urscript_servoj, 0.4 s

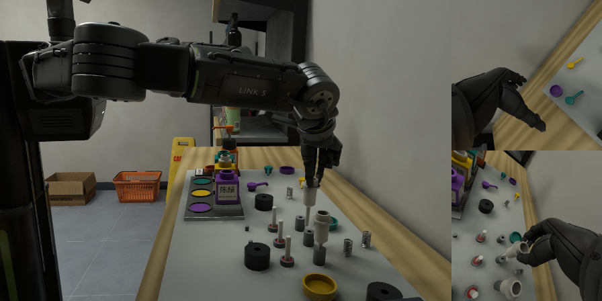R joints 101 66 -109 74 125 -56 -51, 571 -399 1015, 0 0 -100, 69 73 0, 19, tips 12 23 105, 20 55 105, 5 54 105, -8 34 50, -18 34 45. L joints 110 31 -112 76 95 -48 23, 662 129 1092, 1 0 -100, -92 40 0, 81, tips 13 10 103, 18 -89 104, 3 -90 105, -11 -90 102, -24 -88 86. Torso joints 748. Base. Camera 275 -942 1217, 21 95 -24, 98 -22 0
servoj([1.7575, 1.1556, -1.8976, 1.2839, 2.1787, -0.9759, -0.8888]) # right
rq_move(194) # right
set_thumb([0.012, 0.023, 0.105]) # right
set_index([0.020, 0.055, 0.105]) # right
set_middle([0.005, 0.054, 0.105]) # right
set_ring([-0.008, 0.034, 0.050]) # right
set_little([-0.018, 0.034, 0.045]) # right
servoj([1.9211, 0.5467, -1.9558, 1.3256, 1.6651, -0.8432, 0.3985]) # left
rq_move(0) # left
set_thumb([0.013, 0.010, 0.103]) # left
set_index([0.018, -0.089, 0.104]) # left
set_middle([0.003, -0.090, 0.105]) # left
set_ring([-0.011, -0.090, 0.102]) # left
set_little([-0.024, -0.088, 0.086]) # left
set_torso([0.748])
set_base([0.000, 0.000, 0.0000])

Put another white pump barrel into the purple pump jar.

servoj([1.9776, 1.2135, -1.9048, 1.5210, 2.0845, -1.0873, -0.6601]) # right
rq_move(242) # right
set_thumb([0.013, 0.031, 0.103]) # right
set_index([0.019, 0.049, 0.104]) # right
set_middle([0.005, 0.053, 0.105]) # right
set_ring([-0.008, 0.035, 0.049]) # right
servoj([1.9195, 0.5467, -1.9568, 1.3260, 1.6637, -0.8410, 0.3996]) # left
set_torso([0.749])
set_base([0.000, 0.000, 0.0002])
